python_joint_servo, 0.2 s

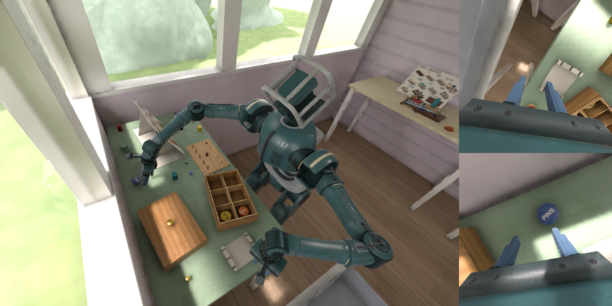R joints 93 32 -109 57 -91 61 37, 667 -289 73, 33 -6 -94, -14 -99 2, 66. L joints 94 74 -88 109 -87 95 52, 412 368 158, 1 -1 -100, 30 -95 1, 40. Torso joints 374. Base. Camera 685 484 949, -41 -59 -70, -86 51 8
right.servo_j([1.619, 0.554, -1.905, 1.003, -1.585, 1.063, 0.640])
right.gripper.move(0.066)
left.servo_j([1.636, 1.297, -1.527, 1.897, -1.520, 1.654, 0.912])
left.gripper.move(0.040)
torso.move(0.374)
base.move(0.000, 0.000, 0.000)

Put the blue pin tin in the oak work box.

right.servo_j([1.580, 0.513, -1.880, 0.819, -1.561, 1.040, 0.563])
